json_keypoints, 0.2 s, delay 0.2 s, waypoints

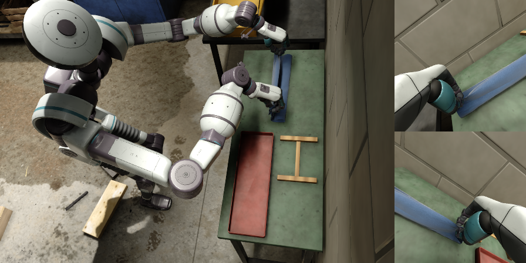R 779 110 889, 8 -1 -100, 100 -4 8, 0, tips 24 53 151, 33 70 155, 6 65 152. L 782 411 893, 8 -1 -100, -100 3 -8, 0, tips 20 -53 150, 25 -70 154, 5 -66 152. Base. Camera 873 -739 2190, -26 46 -85, 96 17 -21
{"right": {"points": [769.0, 111.2, 1008.7, 768.8, 110.0, 888.2, 788.7, 109.1, 889.9], "thumb": [23.6, 53.4, 151.4], "index": [32.8, 70.0, 154.7], "middle": [6.0, 64.6, 152.0]}, "left": {"points": [772.3, 412.4, 1012.5, 771.8, 411.5, 892.1, 791.7, 410.9, 893.7], "thumb": [19.6, -53.5, 150.3], "index": [24.8, -69.6, 153.8], "middle": [5.3, -65.9, 151.8]}, "base": [0.0, 0.0, 0.000]}

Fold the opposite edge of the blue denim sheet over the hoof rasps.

{"right": {"points": [812.5, 108.5, 987.9, 819.0, 107.0, 867.7, 838.8, 106.1, 870.4], "thumb": [26.2, 82.2, 137.4], "index": [29.0, 46.8, 144.4], "middle": [6.1, 59.4, 149.4]}, "left": {"points": [819.7, 410.0, 990.6, 825.8, 409.6, 870.3, 845.7, 409.1, 873.0], "thumb": [25.8, -80.1, 137.3], "index": [28.4, -47.5, 144.0], "middle": [6.6, -59.6, 148.9]}, "base": [0.8, 0.2, 0.000]}
